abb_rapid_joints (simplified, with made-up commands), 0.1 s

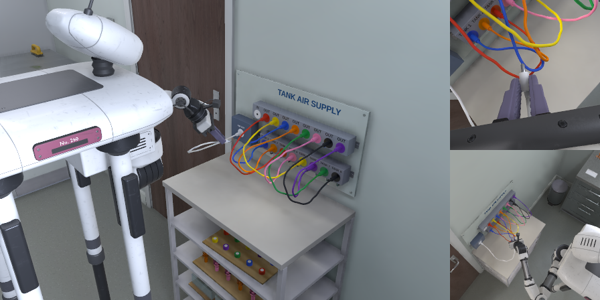R joints -98 92 70 137 -99 -63 -5, 630 85 250, 54 -33 -78, -58 -81 -6, 13. Torso joints 655. Base. Camera -256 -932 924, 59 66 -47, 75 -66 0
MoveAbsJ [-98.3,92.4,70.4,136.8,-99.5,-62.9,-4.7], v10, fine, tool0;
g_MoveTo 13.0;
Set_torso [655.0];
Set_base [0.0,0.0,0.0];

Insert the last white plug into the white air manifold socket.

MoveAbsJ [-95.7,96.9,70.0,130.8,-98.1,-62.8,-12.7], v300, fine, tool0;
g_MoveTo 0.4;
Set_torso [653.8];
Set_base [-0.1,0.0,0.0];
